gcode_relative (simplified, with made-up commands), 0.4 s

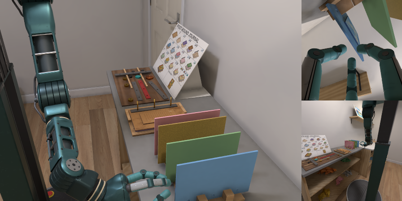R 363 -482 103, 100 0 0, 0 50 87, 24, tips 0 -20 153, 18 10 153, -17 10 153. Base. Camera 212 -948 630, 21 84 -49, 97 -25 0

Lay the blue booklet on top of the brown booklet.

G91 G1 X35.4 Y0.4 Z-0.5 A0.0 B0.0 C0.6 S24.1
